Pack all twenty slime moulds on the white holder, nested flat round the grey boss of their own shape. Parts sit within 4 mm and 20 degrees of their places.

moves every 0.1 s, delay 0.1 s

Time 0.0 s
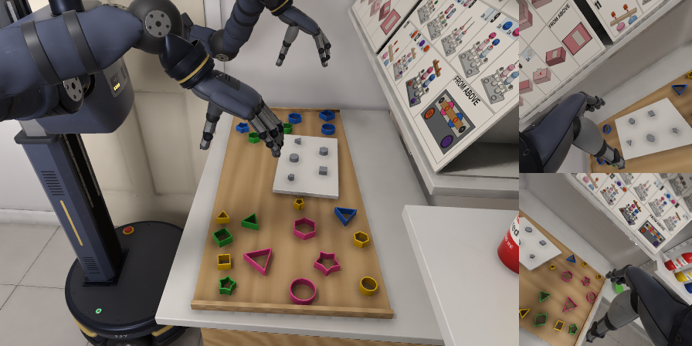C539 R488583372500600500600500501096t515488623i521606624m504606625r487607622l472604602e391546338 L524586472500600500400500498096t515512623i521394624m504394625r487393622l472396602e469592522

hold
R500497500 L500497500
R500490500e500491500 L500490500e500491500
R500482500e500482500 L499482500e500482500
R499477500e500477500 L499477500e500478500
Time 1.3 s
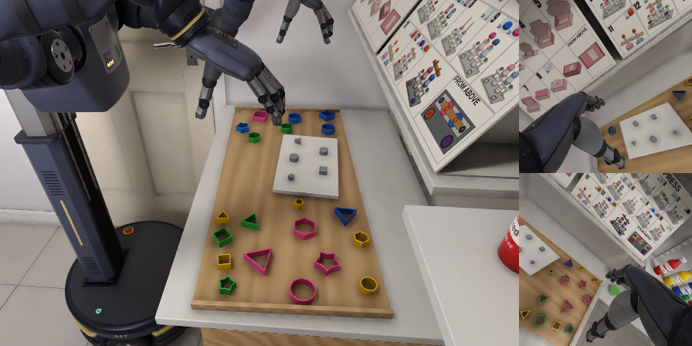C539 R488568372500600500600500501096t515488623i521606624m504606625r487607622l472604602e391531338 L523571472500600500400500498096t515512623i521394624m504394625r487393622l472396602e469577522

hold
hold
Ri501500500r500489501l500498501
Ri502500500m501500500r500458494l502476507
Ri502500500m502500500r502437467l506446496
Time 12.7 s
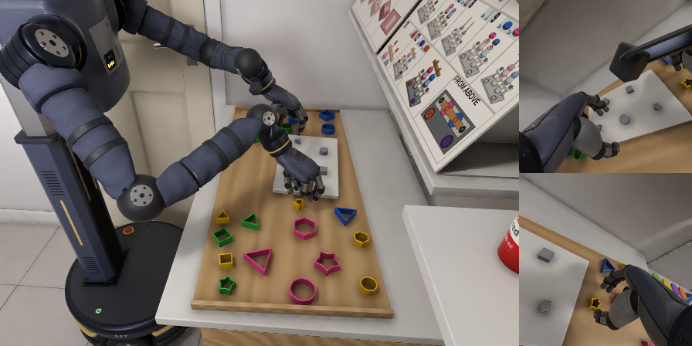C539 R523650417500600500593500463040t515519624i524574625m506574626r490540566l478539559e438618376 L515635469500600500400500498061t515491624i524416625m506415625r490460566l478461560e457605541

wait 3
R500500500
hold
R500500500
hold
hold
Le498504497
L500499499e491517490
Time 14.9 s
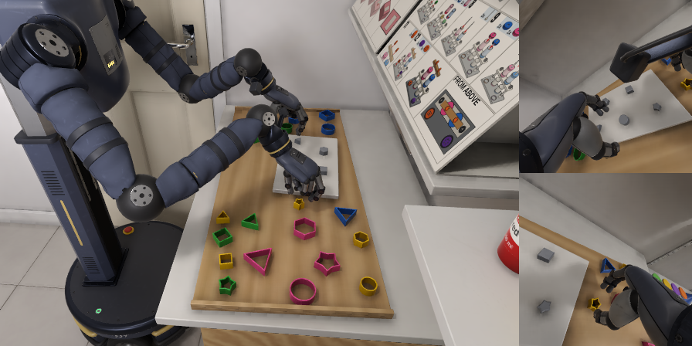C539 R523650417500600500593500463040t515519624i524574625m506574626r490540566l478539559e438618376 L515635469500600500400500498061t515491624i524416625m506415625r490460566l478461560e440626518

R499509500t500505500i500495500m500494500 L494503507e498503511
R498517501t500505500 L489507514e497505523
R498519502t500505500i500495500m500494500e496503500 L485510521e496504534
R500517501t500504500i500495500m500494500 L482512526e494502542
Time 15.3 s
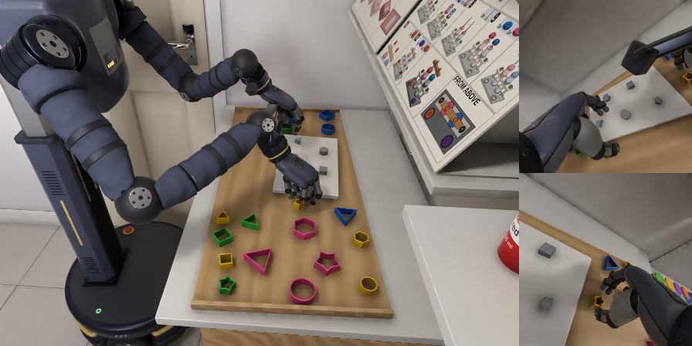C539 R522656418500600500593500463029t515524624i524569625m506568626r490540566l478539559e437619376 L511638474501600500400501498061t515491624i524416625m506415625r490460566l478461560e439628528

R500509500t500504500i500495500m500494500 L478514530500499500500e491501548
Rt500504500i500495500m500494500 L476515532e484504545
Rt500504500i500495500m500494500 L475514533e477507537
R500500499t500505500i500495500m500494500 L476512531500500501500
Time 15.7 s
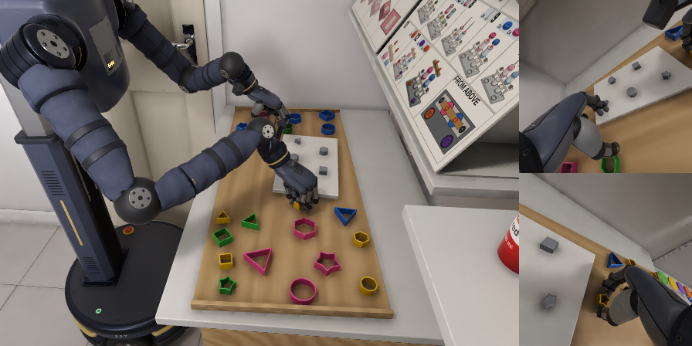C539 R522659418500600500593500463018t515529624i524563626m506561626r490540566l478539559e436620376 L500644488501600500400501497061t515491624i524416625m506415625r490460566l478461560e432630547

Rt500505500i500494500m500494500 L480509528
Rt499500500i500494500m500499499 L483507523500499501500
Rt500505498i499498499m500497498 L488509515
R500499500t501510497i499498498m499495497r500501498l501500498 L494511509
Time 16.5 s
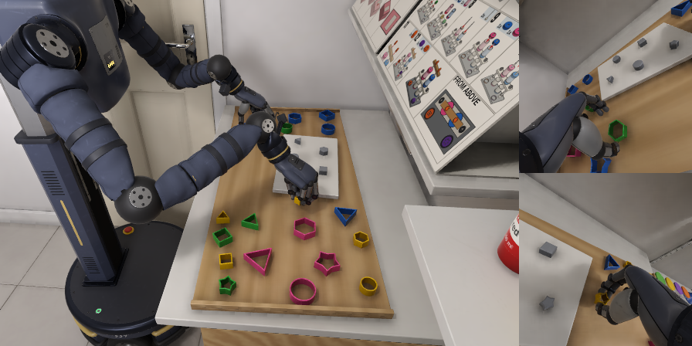C539 R522652418500600500593500464013t516531624i524560625m506558625r490540562l479540556e438618376 L492650499500600500400500496061t515491624i524416625m506415625r490460566l478461560e421632558

R497479515500487500500r500500497l500500498
R497488522500479500500
R497495524500476500500i499495499r500500497l500500498
R497498522500476500500
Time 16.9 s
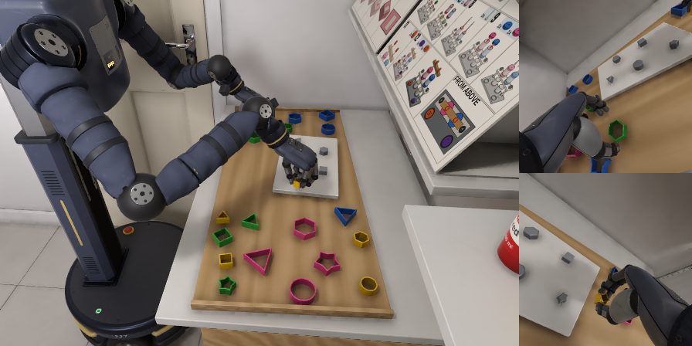C539 R521646427500600499600500491013t516531624i524560625m506558625r491540559l479540554e439616374 L492650499500600500400500496061t515491624i524416625m506415625r490460566l478461560e421632558

R496499521500476501500t500511497r499501498l500501498
R496500521500477500500
R497502522501477500500
R497505522501478500500r500501499l500501499e505495499
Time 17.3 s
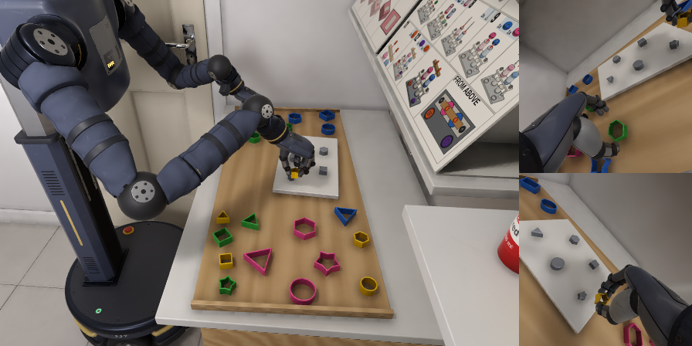C539 R520646436500600499596500527013t516531624i524560625m506558625r490541558l478541552e441614374 L492650499500600500400500496061t515491624i524416625m506415625r490460566l478461560e421632558

R497508517501483500500
R498509510500488500500
R499506505500493500500t499511497r500501499
hold
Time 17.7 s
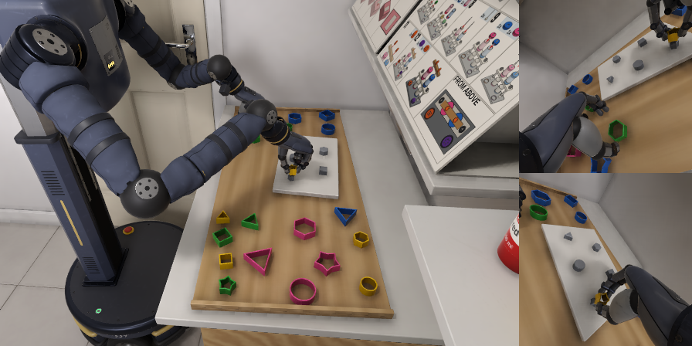C539 R519649442500600499589500545013t516531624i524560625m506558625r490542557l478542552e442613374 L492650499500600500400500496061t515491624i524416625m506415625r490460566l478461560e421632558

R500500500501500500500
hold
hold
R498501500
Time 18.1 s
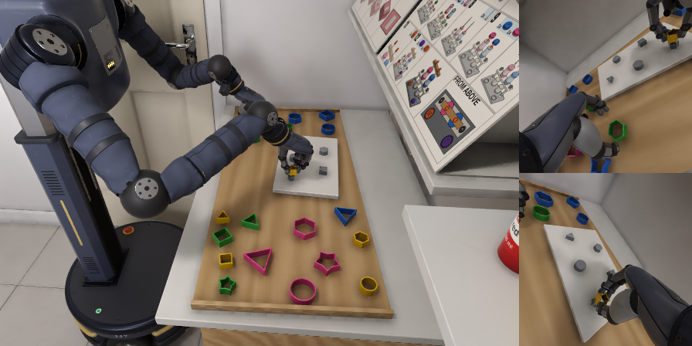C539 R519649442500600500589500546013t515531624i524559625m506558625r490542556l478542551e442613374 L492650499500600500400500496061t515491624i524416625m506415625r490460566l478461560e421632558

R497503500501500499500
R498504500
R500504500
R500505500
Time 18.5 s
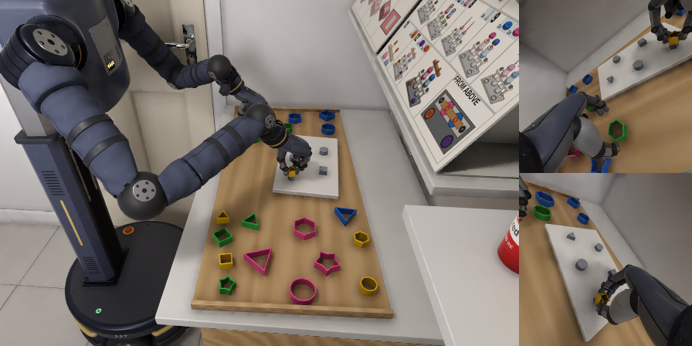C539 R518651442501600501589499546013t515531624i524559625m506558625r490542556l478542551e440614373 L492650499500600500400500496061t515491624i524416625m506415625r490460566l478461560e421632558

R500507500
R500507500
R500507500
R500506500
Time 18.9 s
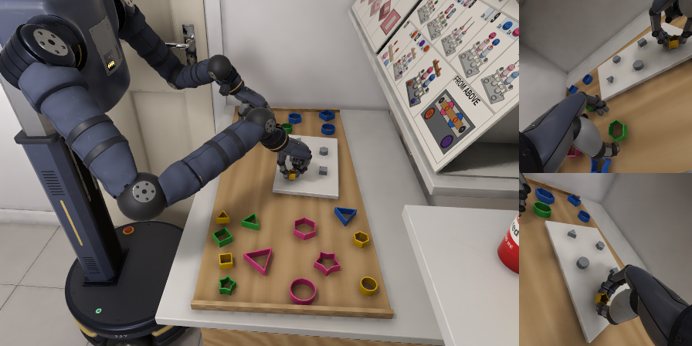C539 R518654442501600501589499546013t515531624i524559625m506558625r490542556l478542551e440615374 L492650499500600500400500496061t515491624i524416625m506415625r490460566l478461560e421632558

R500504500
hold
hold
hold
Le492507490
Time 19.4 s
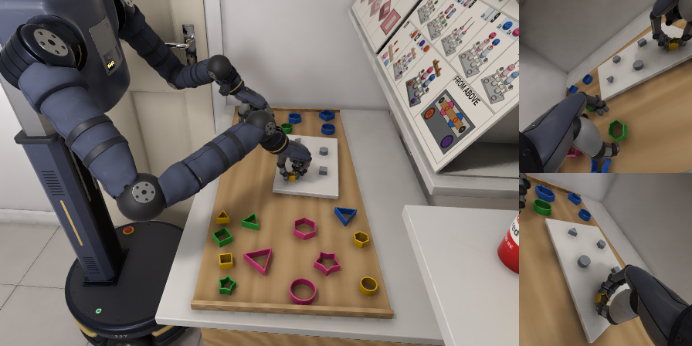C539 R518655442501600501589499546013t515531624i524559625m506558625r490542556l478542551e440616374 L492650499500600500400500496061t515491624i524416625m506415625r490460566l478461560e421632558

Le485515478
Le482518471
Le482517468
Le483514467
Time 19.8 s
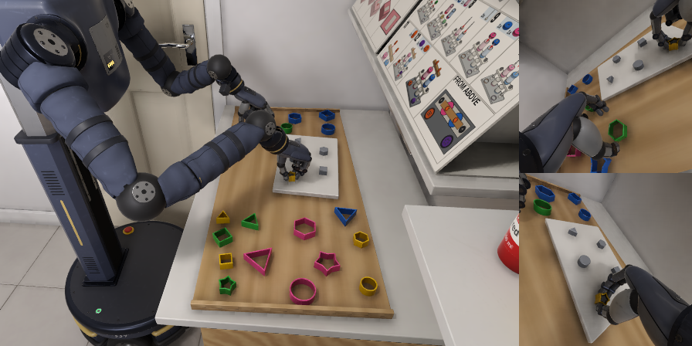C539 R518655442501600501589499546013t515531624i524559625m506558625r490542556l478542551e439615374 L492650499500600500400500496061t515491624i524416625m506415625r490460566l478461560e414639546

Le488509475
hold
hold
Rt500510497m500495498r500501500
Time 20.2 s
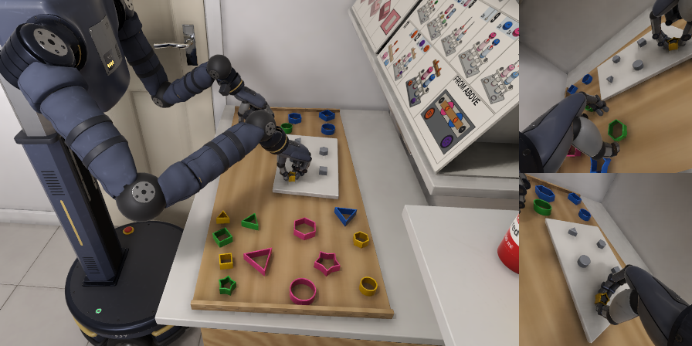C539 R518655442501600501589499546013t515531624i524559625m506558625r490542556l478542551e439615374 L492650499500600500400500496061t515491624i524416625m506415625r490460566l478461560e411641540

R500499500t500505499i500498499m500498499
Rt500499500i500501500m500501500r500499500
R500498500t500498500i500502500m500502500r500499500
R500495500t500497500i500503500m500503500
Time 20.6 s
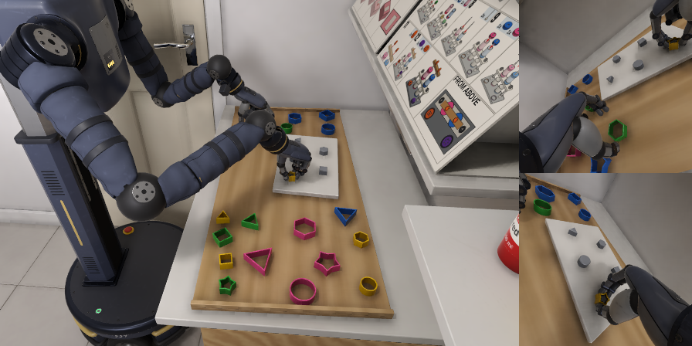C539 R518655442501600501589499546015t515530624i524560625m506560626r490542556l478542551e440615374 L492650499500600500400500496061t515491624i524416625m506415625r490460566l478461560e411641540

R500491500t500496500i500504500m500504500
R500488500t500496500i500505500m500507500r500499502l500499502
R499488500t500499500m500505500r500499506l500499504
R499492500t500501500l500499503
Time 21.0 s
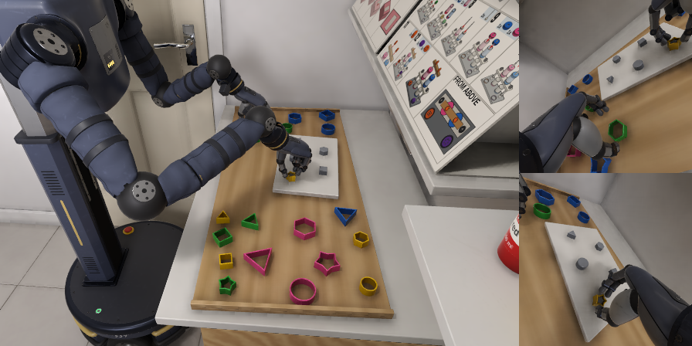C539 R519651442501600501589499546023t515526624i524565625m506564626r490541557l478541552e440614374 L492650499500600500400500496061t515491624i524416625m506415625r490460566l478461560e411641540

R500497500l501498503
Rr500500502l501498503
Rr500500502
Rr500500502 L500499500
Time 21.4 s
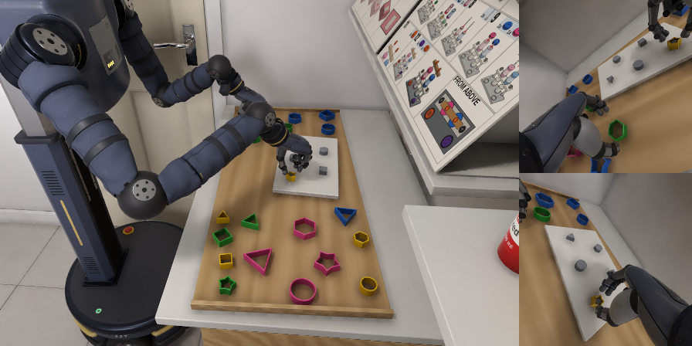C539 R518649442501600501589499546025t515527624i524567625m506567626r490541563l479539557e441614373 L492650499500600500400500496061t515491624i524416625m506415625r490460566l478461560e411641540

R500495500r500500502l500500502e501495500 L499495500e499496499
R500489500r500500502e500489500 L499489500e499490499
R500486500e500486500 L500486500e499486500
R499490500l500501501e500490500 L500490500e500489500
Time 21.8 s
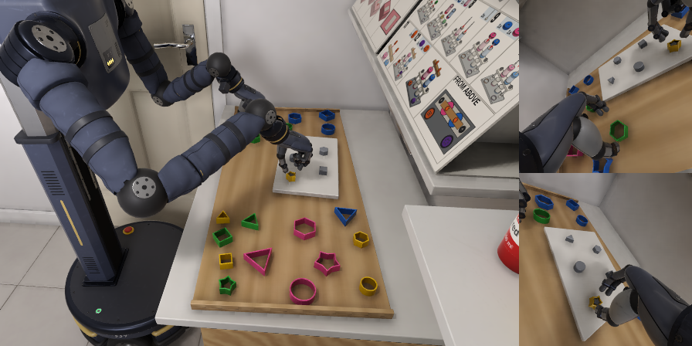C539 R518646442501600501589499546025t515527624i524567625m506567626r490541565l479538559e441610373 L492647499500600500400500496061t515491624i524416625m506415625r490460566l478461560e411637539

hold
hold
hold
hold
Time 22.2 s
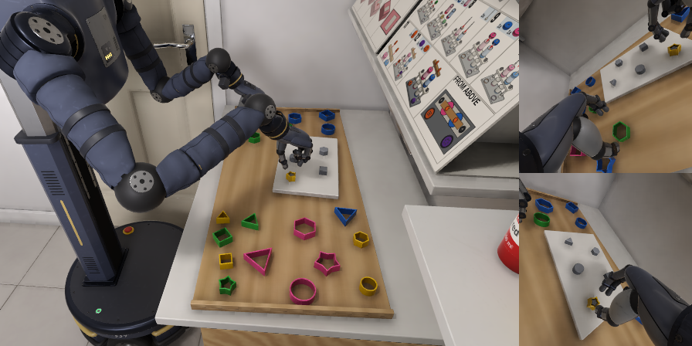C539 R518645442501600501589499546025t515527624i524567625m506567626r490541566l478539560e441609373 L492645499500600500400500496061t515491624i524416625m506415625r490460566l478461560e411636539

hold
B500500498
B500500494
B500500486
R500500500 B500500477
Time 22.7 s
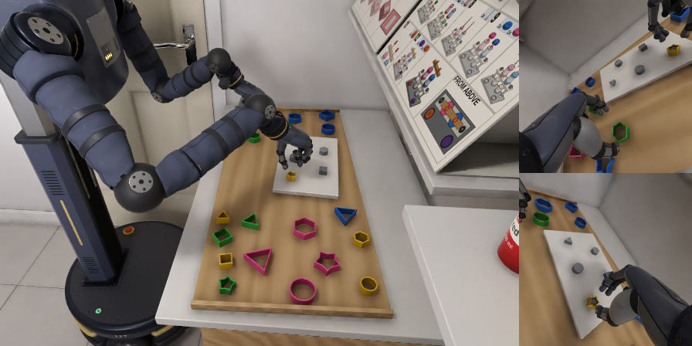C539 R518644441501600501589499545025t515527624i524567625m506567626r490541566l478539560e440609373 L492645499500600500400500496061t515491624i524416625m506415625r490460566l478461560e411636539

R500500499 B500500469
B500500462
L500500499 B500500454
B500500448
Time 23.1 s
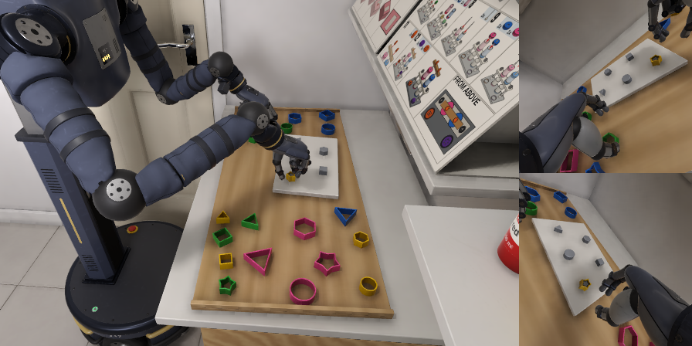C539 R514644425501600501594499535025t515527624i524567625m506567626r490541566l478539560e427609365 L495645485500600500400500507061t515491624i524416625m506415625r490460566l478461560e420636533

R499500499 L500499499 B500500442
B500500437
B500500432
L499500500500501500500 B500500428
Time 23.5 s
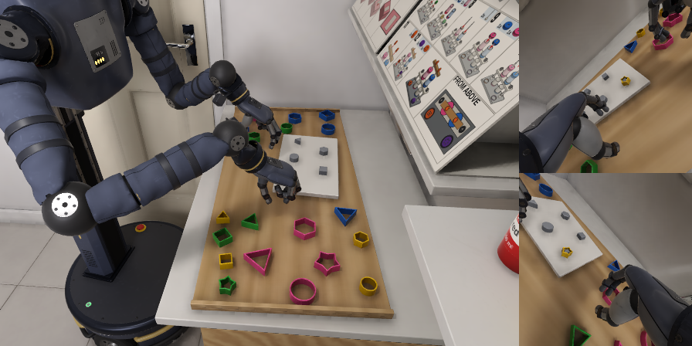C539 R505644402501600500598499520025t515527624i524567625m506567626r490541566l478539560e412609358 L496645465500600500403500523061t515491624i524416625m506415625r490460566l478461560e428636526

B500500424
L500500500 B500500421
R499499499 B500500420
B500500419
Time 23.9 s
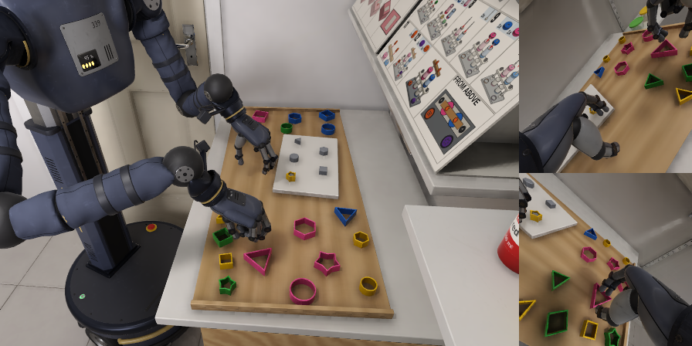C539 R486644373501600500600499497025t515527624i524567625m506567626r490541566l478539560e385609351 L491645436500600500411500546061t515491624i524416625m506415625r490460566l478461560e440636511

B500500419
B500500420
B500500422
B500500424
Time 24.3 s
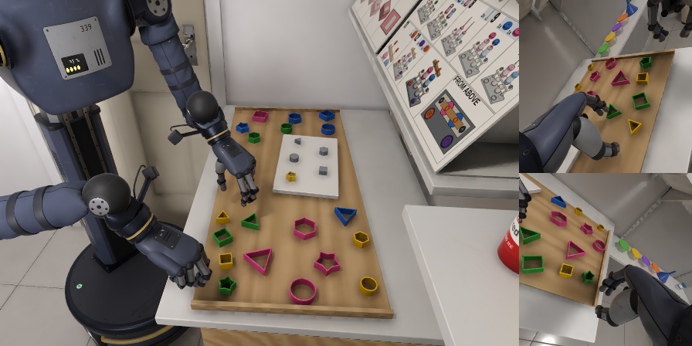C539 R454644345501600500595499469025t515527624i524567625m506567626r490541566l478539560e347609353 L477645404500600500427500569061t515491624i524416625m506415625r490460566l478461560e449636488

B500500428
B500500432
R501500501 B500500437
B500500442
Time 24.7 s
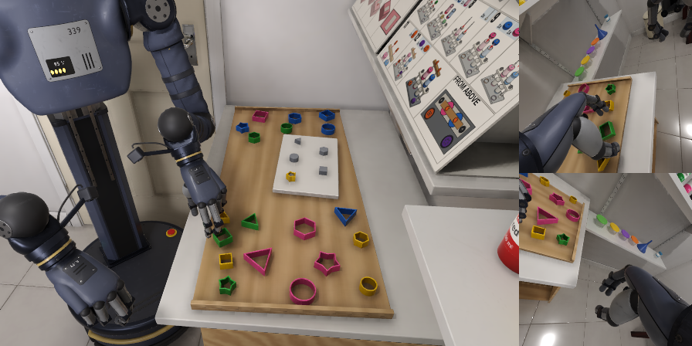C539 R425644330501600500586499449025t515527624i524567625m506567626r490541566l478539560e323609360 L460645383500600500444500583061t515491624i524416625m506415625r490460566l478461560e451636471

B500500449
B500500456
B500500463
R501500500 L501500501 B500500470
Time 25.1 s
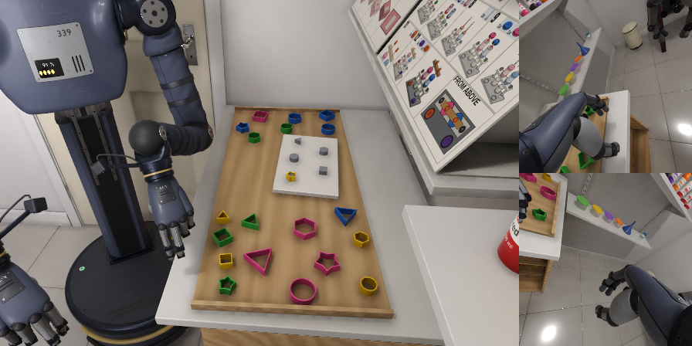C539 R403644323501600499577499437025t515527624i524567625m506567626r490541566l479539560e308609368 L446645370500600500457500590061t515491624i524416625m506415625r490460566l478461560e451636459

B500500478
B500500486
R502499501 L501500501500499500500
B507500499
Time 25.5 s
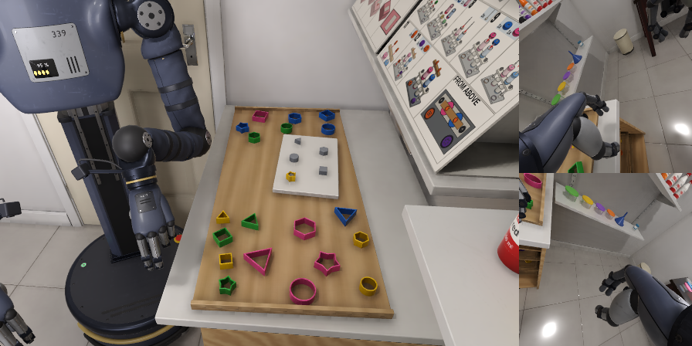C539 R394644321501600499573499432025t515527624i524567625m506567626r490541566l478539560e304609371 L440645366500600500463500593061t515491624i524416625m506415625r490460566l478461560e450636456

B519500500
B533500500
B544500501
B553500501
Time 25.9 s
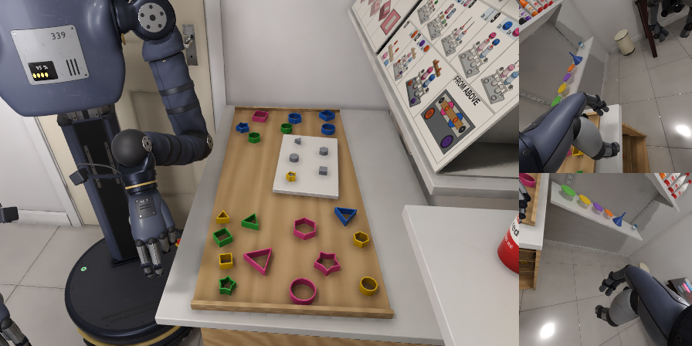C539 R398644312501600499573498432025t515527624i524567625m506567626r490541566l479539560e309609359 L443645357500600500462500592061t515491624i524416625m506415625r490460566l478461560e455636444

B558500500
R500500500 B558500500
B555500500
B548500500
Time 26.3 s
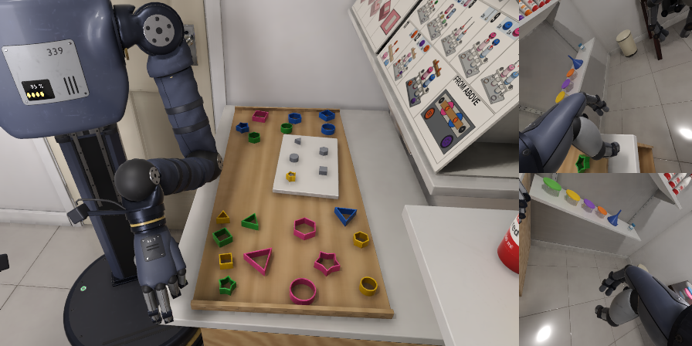C539 R408644288501600499573499432025t515527624i524567625m506567626r490541566l479539560e318609335 L453645333500600500462500592061t515491624i524416625m506415625r490460566l478461560e464636420

B538500500
B525500500
B511500500
B501500503
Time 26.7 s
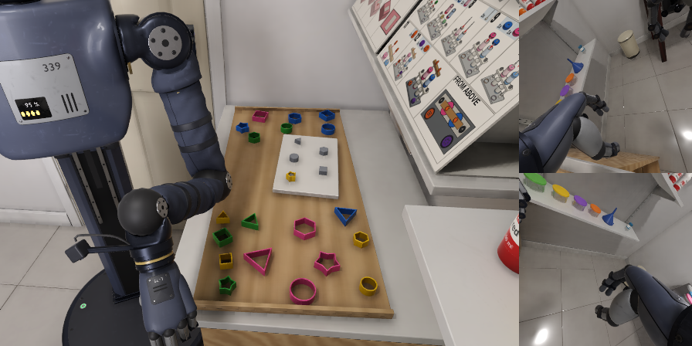C539 R413645274501600500573499432025t515527624i524567625m506567626r490541566l478539560e322609324 L458646318500600501462499592061t515491624i524416625m506415625r490460566l478461560e468636409

B499500509
L500499501 B500500518
B500500526
L502501499 B500500533
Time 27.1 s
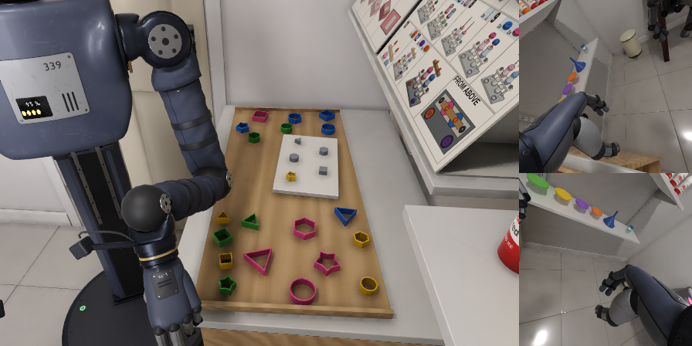C539 R416644276501600499575498434025t515527624i524567625m506567626r490541566l479539560e325609322 L460645321500600500459500591061t515491624i524416625m506415625r490460566l478461560e468636411

R501500501 B500500540
B500500547
R501499501 B499500553
L501500500 B500500558
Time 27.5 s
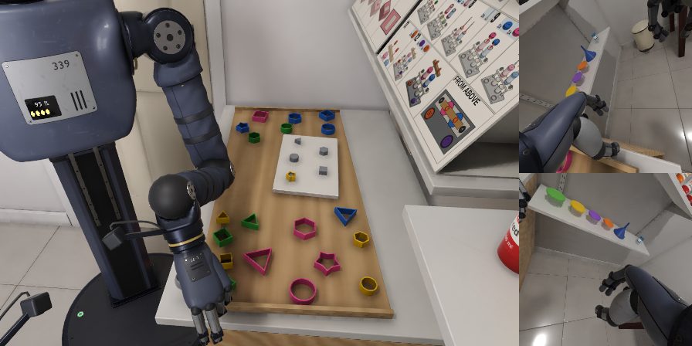C539 R437644281501600500584499445025t515527624i524567625m506567626r490541566l478539560e342609313 L474645332500600500447500585061t515491624i524416625m506415625r490460566l478461560e469636424

R501500500 B500500563
B500500568
B500500572
L500500501 B500500575
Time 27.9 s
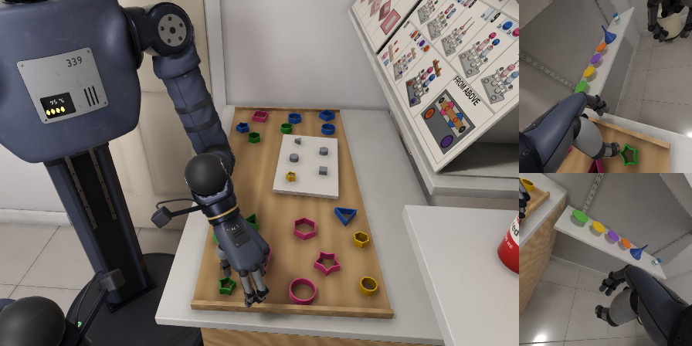C539 R461645291501600500592499461025t515527624i524567625m506567626r490541566l478539560e359609308 L489645348500600500433500574061t515491624i524416625m506415625r490460566l478461560e468636437

B500500578
R500500501 B500500580
B500500581
B500500582
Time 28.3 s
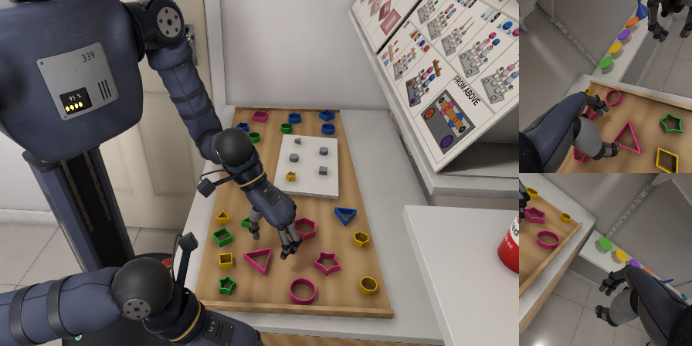C539 R491644313501600500599499484025t515527624i524567625m506567626r490541566l478539560e388609304 L504645375500600500417500556061t515491624i524416625m506415625r490460566l478461560e462636455

B500500582
R500499500 B500500580
B500500578
B500500576
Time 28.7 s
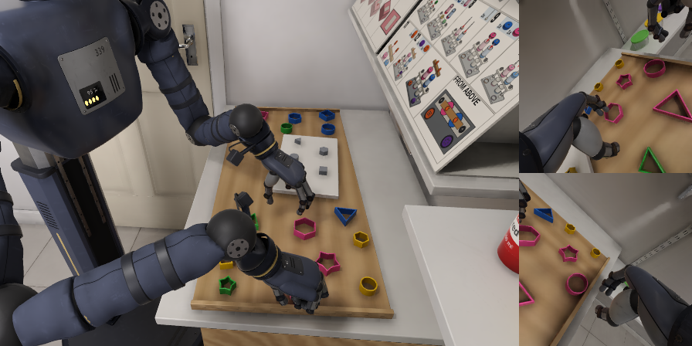C539 R518644346501600500599499512025t515527624i524567625m506567626r490541566l478539560e424609309 L513645409500600500405500531061t515491624i524416625m506415625r490460566l478461560e449636476

B500500574
B500500570
B500500565
B500500560
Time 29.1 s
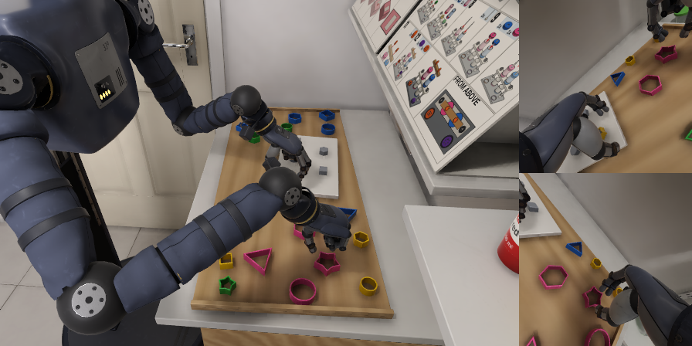C539 R530644373501600501595499532025t515527624i524567625m506567626r490541566l479539560e443609317 L513645434500600500401500511061t515491624i524416625m506415625r490460566l478461560e439636486

B500500554
R499500499 B500500548
B500500542
R500500499 L500500499 B500500535
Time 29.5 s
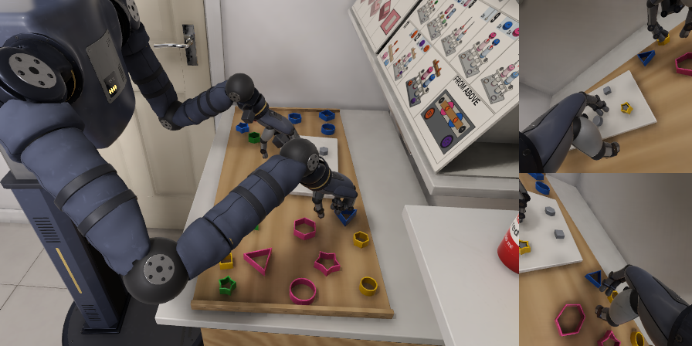C539 R537644400501600501587499549025t515527624i524567625m506567626r490541566l479539560e463609330 L509645457500600500400500493061t515491624i524416625m506415625r490460566l478461560e425636495

B500500528
B500500520
R500500499 L500499499 B500500513
R500500498
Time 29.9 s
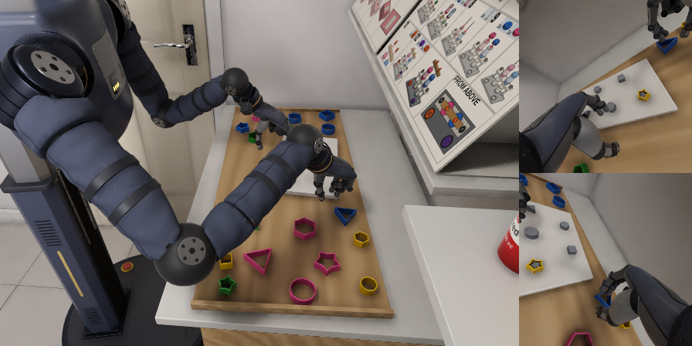C539 R538644412501600501583499555025t515527624i524567625m506567626r490541566l479539560e469609335 L506645466500600500401500485061t515491624i524416625m506415625r490460566l478461560e420636497

hold
hold
hold
hold
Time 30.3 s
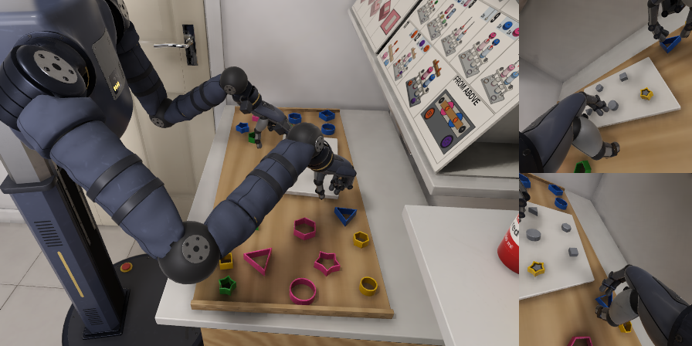C539 R539644412501600501583499556025t515527624i524567625m506567626r490541566l479539560e469609335 L506645466500600500401500484061t515491624i524416625m506415625r490460566l478461560e420636497

hold
R500495500e500495500 L500495500e500495500
R500487500e500487500 L500487500e500487500
R500480500e500481500 L500480500e500481500
R499478500e500479500 L499478500e501479500
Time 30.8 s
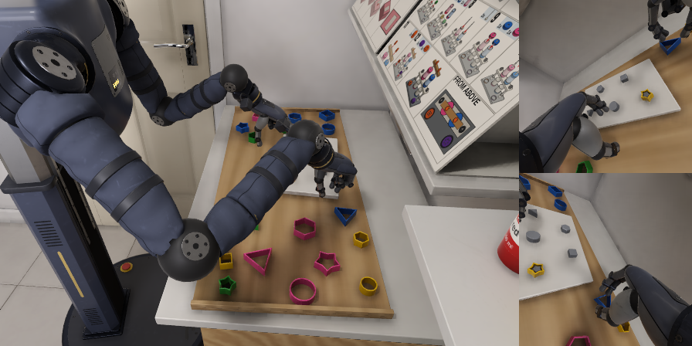C539 R539640412501600501583499556025t515527624i524567625m506567626r490541566l479539560e469604335 L506641466500600500401500484061t515491624i524416625m506415625r490460566l478461560e421631497

R499479500e500479500 L499479500e500480500
R500484500e500482500 L500484500e499482500
Le499490500
R500499500 L500499500
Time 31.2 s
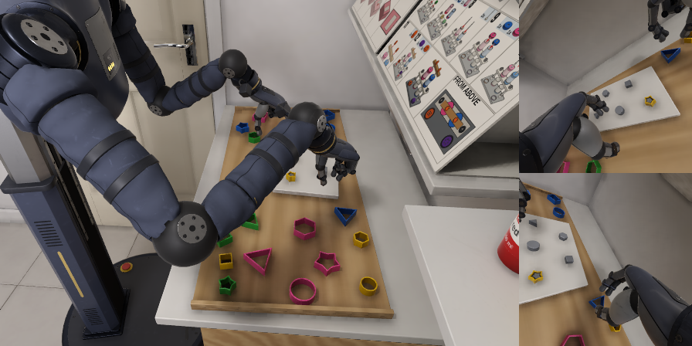C539 R538633412501600501583499556025t515527624i524567625m506567626r490541566l479539560e469597335 L506633466500600500401500484061t515491624i524416625m506415625r490460566l478461560e421625497

hold
hold
hold
R502502492500502500500t500497500i500503500m500503500 L502502509e500497512
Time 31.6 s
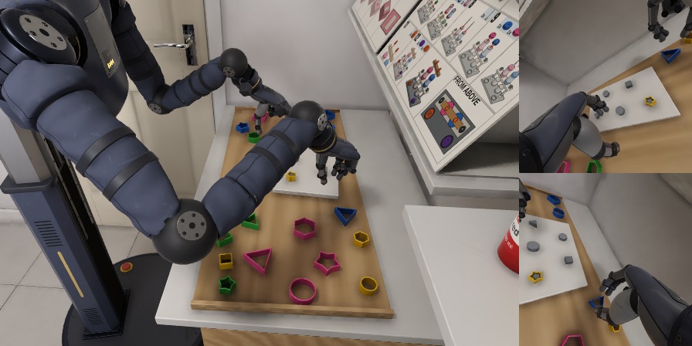C539 R539632412501600501583499556025t515527624i524567625m506567626r490541566l479539560e469597335 L506633466500600500401500484061t515491624i524416625m506415625r490460566l478461560e421624497

R505505483500503500500t500489500i500512500m500511500 L505506518e499496519
R506507476500505500500t500486500i500514500m500514500 L507508526
R507508471500507500500 L509510530500501500500
R509509465500509500500 L510512536
